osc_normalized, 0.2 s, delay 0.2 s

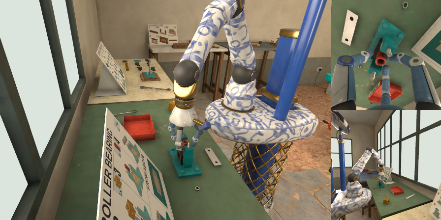R 432 265 84, -1 0 -100, 100 -1 -1, 36, tips 0 -41 148, 16 9 142, -16 9 142. Base. Camera 624 802 508, -21 -86 -46, -97 22 2

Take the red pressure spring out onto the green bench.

[0.000, 0.000, 0.000, 0.000, 0.000, 0.000, 0.80, 0.000, 0.033, -0.006, -0.031, -0.015, -0.022, 0.023, -0.009, -0.018, 0.000, 0.000, 0.000]
